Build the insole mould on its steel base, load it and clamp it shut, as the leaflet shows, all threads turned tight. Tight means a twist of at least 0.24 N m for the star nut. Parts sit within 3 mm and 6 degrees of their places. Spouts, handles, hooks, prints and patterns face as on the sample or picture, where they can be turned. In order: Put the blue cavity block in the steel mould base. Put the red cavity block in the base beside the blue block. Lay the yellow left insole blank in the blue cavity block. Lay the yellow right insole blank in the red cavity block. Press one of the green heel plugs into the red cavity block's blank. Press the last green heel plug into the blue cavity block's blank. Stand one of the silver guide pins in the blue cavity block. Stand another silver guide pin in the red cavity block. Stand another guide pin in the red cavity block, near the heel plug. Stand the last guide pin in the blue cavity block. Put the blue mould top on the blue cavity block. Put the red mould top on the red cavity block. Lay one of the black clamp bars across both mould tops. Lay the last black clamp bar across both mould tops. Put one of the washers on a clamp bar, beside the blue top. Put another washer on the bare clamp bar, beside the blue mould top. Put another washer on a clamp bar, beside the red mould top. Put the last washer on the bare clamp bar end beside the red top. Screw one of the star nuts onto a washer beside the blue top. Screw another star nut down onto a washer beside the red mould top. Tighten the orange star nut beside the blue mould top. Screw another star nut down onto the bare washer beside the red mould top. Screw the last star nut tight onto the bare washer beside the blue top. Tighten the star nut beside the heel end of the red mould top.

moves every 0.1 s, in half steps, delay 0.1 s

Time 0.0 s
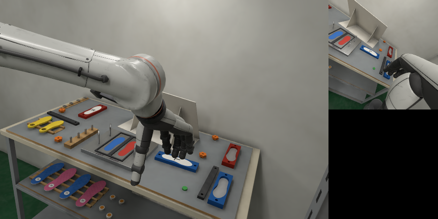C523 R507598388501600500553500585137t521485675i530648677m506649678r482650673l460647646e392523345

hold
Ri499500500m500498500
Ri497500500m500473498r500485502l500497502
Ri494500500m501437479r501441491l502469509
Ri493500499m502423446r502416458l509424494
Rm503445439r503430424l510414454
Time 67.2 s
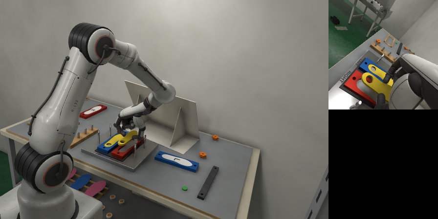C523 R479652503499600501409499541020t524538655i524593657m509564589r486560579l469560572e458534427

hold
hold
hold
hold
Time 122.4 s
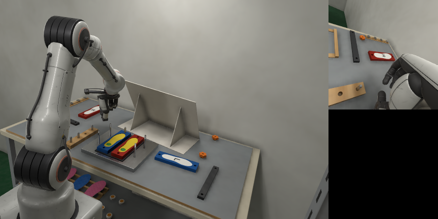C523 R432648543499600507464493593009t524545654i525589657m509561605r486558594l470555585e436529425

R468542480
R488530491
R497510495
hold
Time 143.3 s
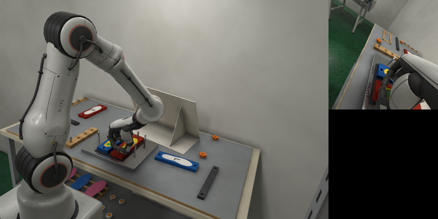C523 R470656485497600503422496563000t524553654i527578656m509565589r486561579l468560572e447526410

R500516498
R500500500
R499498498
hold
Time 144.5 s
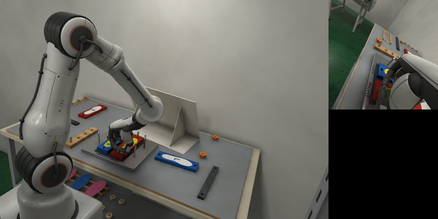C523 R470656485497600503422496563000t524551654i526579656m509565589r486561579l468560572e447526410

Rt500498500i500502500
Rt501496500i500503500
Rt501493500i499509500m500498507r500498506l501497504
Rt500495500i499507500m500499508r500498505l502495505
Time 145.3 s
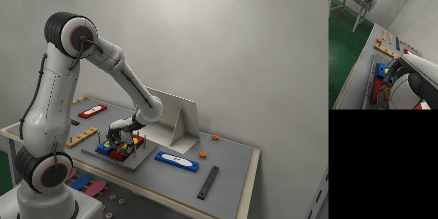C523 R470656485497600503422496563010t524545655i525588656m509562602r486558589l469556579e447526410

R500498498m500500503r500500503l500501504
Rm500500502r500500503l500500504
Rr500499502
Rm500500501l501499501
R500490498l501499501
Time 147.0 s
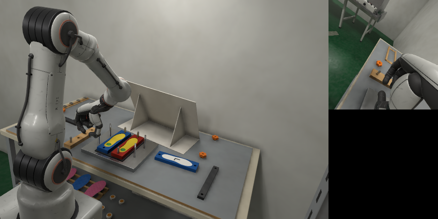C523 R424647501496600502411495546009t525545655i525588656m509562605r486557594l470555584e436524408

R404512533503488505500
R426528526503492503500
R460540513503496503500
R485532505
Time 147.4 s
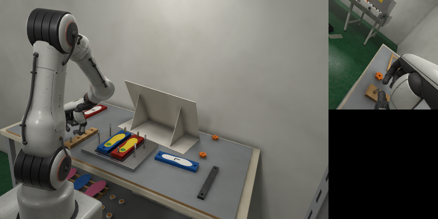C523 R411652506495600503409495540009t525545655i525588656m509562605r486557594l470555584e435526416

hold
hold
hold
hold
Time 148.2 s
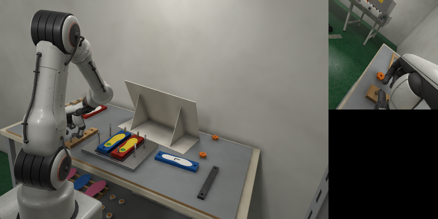C523 R411655507494600504409493540009t525545655i525588656m509562605r486557594l470555584e435527418

R500508498
R500510498
R500510498
R502510499
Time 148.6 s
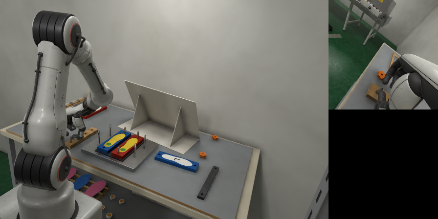C523 R411657507494600504409492540009t525545655i525588656m509562605r486557594l470555584e435527420

R502510499
R500510498
R500510498
R500510498
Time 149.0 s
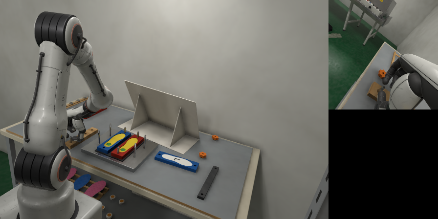C523 R411660507494600504409492540009t525545655i525588656m509562605r486557594l470555584e436528422

R500506498
R500502498
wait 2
Rt500501500
Rt500505500i500496501
R502496499
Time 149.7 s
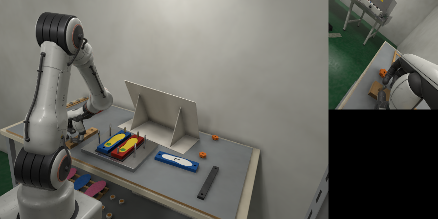C523 R411661507494600504409492540007t525546655i525588656m509562605r486557594l470555584e436528422

Rt500504500i500495500
Rt500503500i501494500
Ri501494500
Rt500503500i501495500
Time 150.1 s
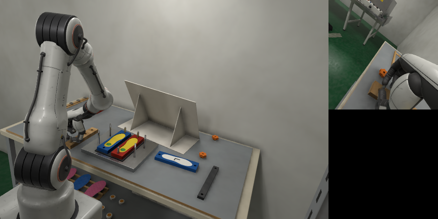C523 R411661507494600504409492540000t525551655i526582657m509562605r486557594l470555584e436528422

Rt500499500i501494500
Rt501506496i501492496m500500499r500501498l500500499
R500496498t502515491i503486490m500500496r500500496l501501496
R500486498t503523487i504481486m500500495r500500496
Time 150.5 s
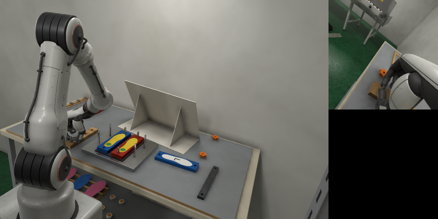C523 R411661507494600504409492540000t525551654i527577657m509562604r486557593l470555584e436528422

R502474499t503521489i503482488m500500495r500500496l501501496
R505460497t503522490i503481489m500500495r500500496l501501497
R510452494500504500500t503522489i504481489m500500496r500500496l501501497
R531446489500508500500m500500496r500501496l500501497
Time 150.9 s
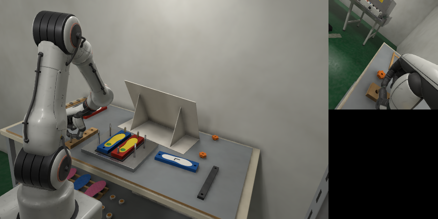C523 R412653506494600505409492541000t524553654i526577656m509562597r486557587l470557578e435526416

R558446481498512500500m500500496r499501496l500501497
R580462474498516500500
R593484471498516500500m500500496r499501496l500501497
R598498468498516500500
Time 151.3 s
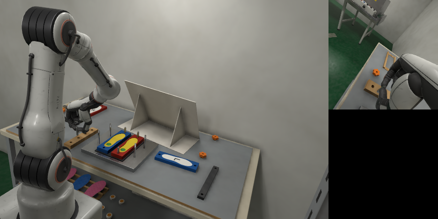C523 R424645502494600505414492550000t524553654i526577656m509562593r486558583l470558575e436524406

R598502468498516500500m500501497r500502498l500501498
R596504467499516498500
R589510470497514497500m500502499r500502499
R567520477497510497500
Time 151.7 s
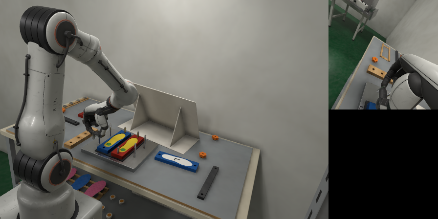C523 R445646495494600506420492560000t524553654i526577656m509563590r486560580l469559573e438524404

R542528487
R518520494499502498500
hold
R500500498
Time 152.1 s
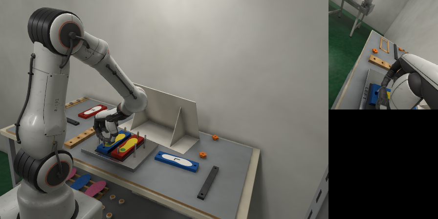C523 R452650493495600505422492563000t524553654i526577656m509564589r486560580l469559573e440524406

hold
hold
R500502498499500498500
R500506498499500496500
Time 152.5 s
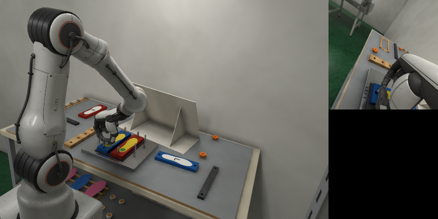C523 R452650493496600505422494563000t524553654i526577656m509564589r486560580l469559573e440524406

R500508498
R500508498
R500508498
R500508498
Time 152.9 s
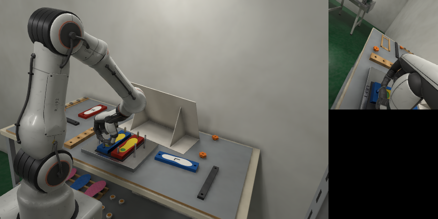C523 R452652493497600505422495563000t524553654i526577656m509564589r486560580l469559573e440524407

R500508498
R500508498
R500512498
R500514498
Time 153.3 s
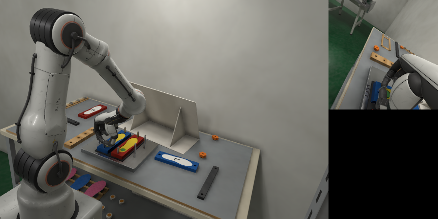C523 R452654493497600505422495563000t524553654i526577656m509564589r486560580l469559573e441525408

R500514498
R500514498
R500514498
R500514498
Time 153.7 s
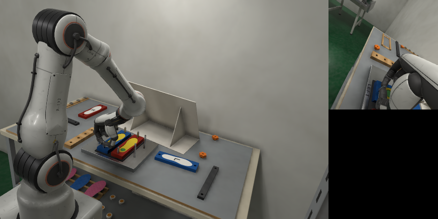C523 R452655493497600505422495563000t524553654i526577656m509564589r486560580l469559573e442525409

R500516498
R501518496
R500500500
R500498498
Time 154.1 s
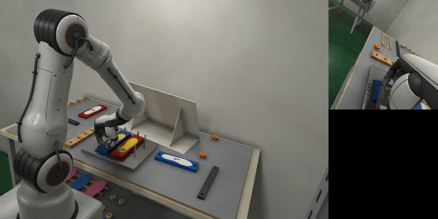C523 R453656493497600505422495563000t524553654i526577656m509564589r486560580l469559573e442525409

hold
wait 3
Rt503518491i504483490
R499502496t501508496i501492496
Rt500499500i500500501
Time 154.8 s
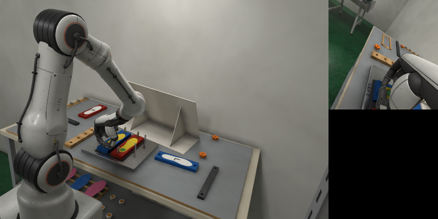C523 R453656493497600505422495563000t524553654i526577656m509564589r486560580l469559573e442525409

Rt500499500i500501500
Rt500498500i500502500
Rt500498500i500502499
Rt500496500i499504500m500500501r500500501l500500501
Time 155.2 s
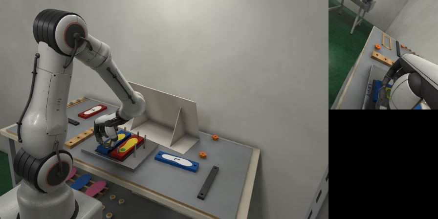C523 R452656493497600505422495563000t524551654i526580656m509564589r486560580l469559573e442525409

Rt501493500i499509500m500499507r500498506l500500504
Rt500495501m500497510r500498505l501497507
Rt500498501i499504500m500498511r500496506l501498504
Rm500500508r500499507l501496505
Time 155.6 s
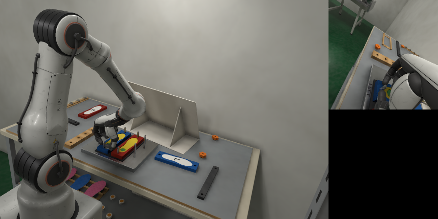C523 R452656493497600505422495563010t524544655i525589656m509561599r486558586l469557579e442525409

Rm500500503l501499506
Rm500500503r500501505l501499505
Rr500500503
Rl500500501
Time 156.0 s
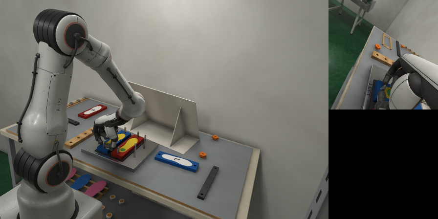C523 R452656493497600505422495563009t524545655i525589656m509561604r486557592l470555584e442525409

Rm499501501
R500496498
R500484498
R500468500m500500501
R500452500
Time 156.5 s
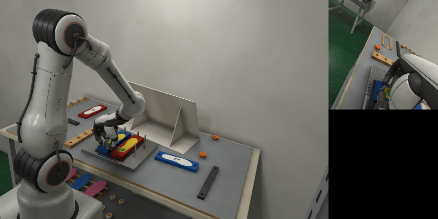C523 R452654493497600505422495563009t524545655i525589656m509562605r486557594l470555585e440524407

R500442498
R502446500
R502460500
R500478500
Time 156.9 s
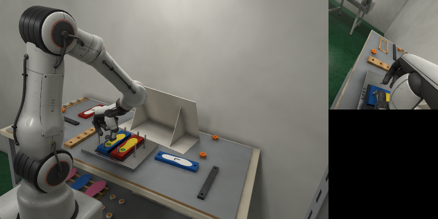C523 R453643493497600505422495563009t524545655i525589656m509561605r486557594l470555585e436523401

hold
hold
hold
R500498498
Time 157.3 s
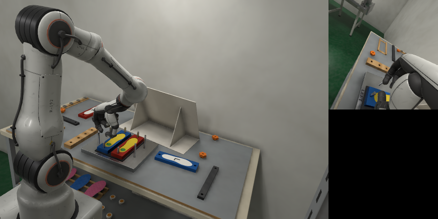C523 R452641493497600505422495563009t524545655i525589656m509561605r486557594l470555585e436523400

Rt500497504i499504506
Rt500484515i497520517
Rt500466522i495542521
Rt501451516i497548512
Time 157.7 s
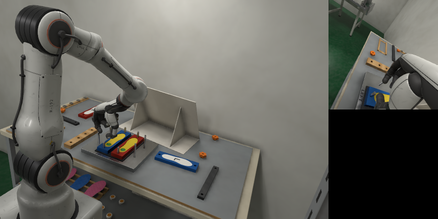C523 R452641493497600505422495563038t524528670i521612675m509562606r486557594l470555585e436523400

Rt499459506i500531503
Rt497476498i502515498
Rt497489498i501507499
hold
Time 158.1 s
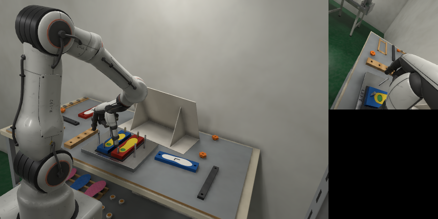C523 R452641493497600505422495563097t522486675i521647676m509562606r486557594l470555585e436523400

hold
hold
R502496499t500503501i500498501
R513484499500502500500t500511502i500488502
R529474499500506500500t500516501i500482502
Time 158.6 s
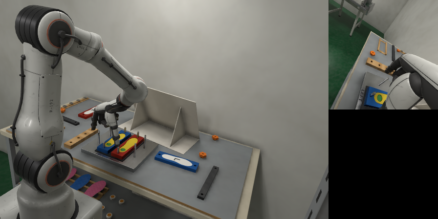C523 R454639493497600505423495564088t522492677i521639678m509562606r486557594l470555585e436523400

R554476496500514500500t500513500
R573486497498524500500t500510500i500490500
R583492497498532500500t500510500i500490500
R579498498498534500500t500514500i500489500
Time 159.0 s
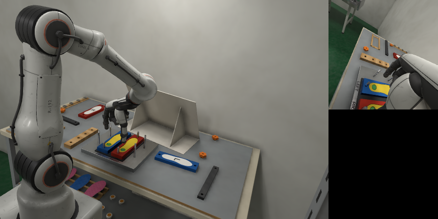C523 R468636492497600504434495575068t522505677i521625678m509562606r486557594l470555585e437523400

R577500497500534498500i500490500
R577500497500532498500t500510500i500489500
R577498496499532498500t500502500i500497500
R577500497499534498500t500509499i501492499m500500498r500500499l501500499
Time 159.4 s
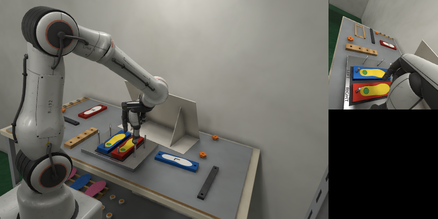C523 R486636491498600504457495590049t522517677i521613678m509562606r486557594l470555585e439524401

R577500497499534498500t499500500i500497500m500501500r499500500l501500500
R579500498500534498500t500504500m500500501
R577500497500534498500t500507500i500493500m501500500
R577500496499534498500t501521498i502480497m500500496r500501496l500501497
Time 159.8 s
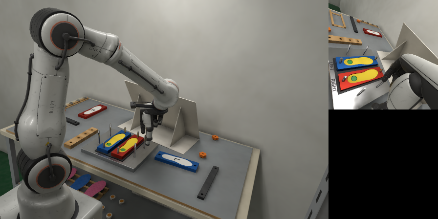C523 R501636491498600504478495597042t522522676i522608678m509562606r485557593l470555584e443524402

R577500497499534496500t500502500i500499500m500500499r501500500l500500501
R577500497499534496500t500494500i499508500m499500501l500500501
R577504497500534498500m500500503
R575512497500534498500
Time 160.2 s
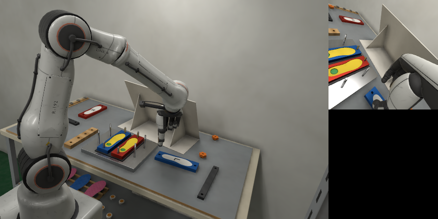C523 R518636490499600504503496600040t522524676i522608678m509562605r486557593l470556585e447525404

R570522498500532498500
R566532497499532496500
R556550497499532496500
R539564499500528498500
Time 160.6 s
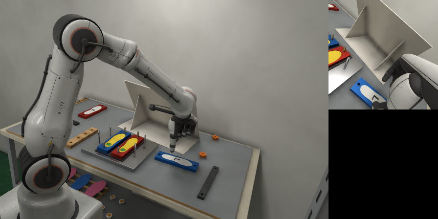C523 R532644489500600503527497596042t522523676i521609678m509562606r486557593l470556585e454527407

R521564499500518498500
R509550498499508496500
R500528498
hold
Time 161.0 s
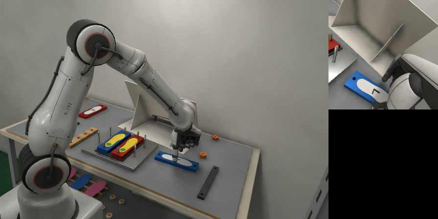C523 R536655489501600503535497594042t522523676i521609678m509562606r486557593l470556585e459529411

hold
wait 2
R498500500
hold
R496504501502500499500
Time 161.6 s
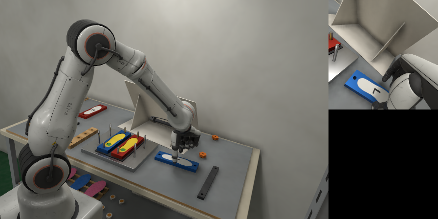C523 R536655489502600503535497594042t522523676i521609678m509562606r486557593l470556585e459529411

R496506501
R498508500
R498510500
R498512500
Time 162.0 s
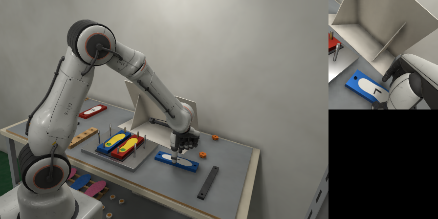C523 R535657490502600504535496594042t522523676i521609678m509562606r486557593l470556585e459529411

R498510500
R499508498
R499508498
R500510498
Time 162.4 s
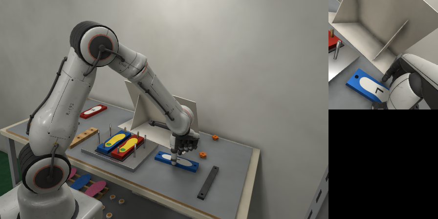C523 R535659490502600504535496594042t522523676i521609678m509562606r486557593l470556585e461530412

R500510500
R500510498
R499510498
hold
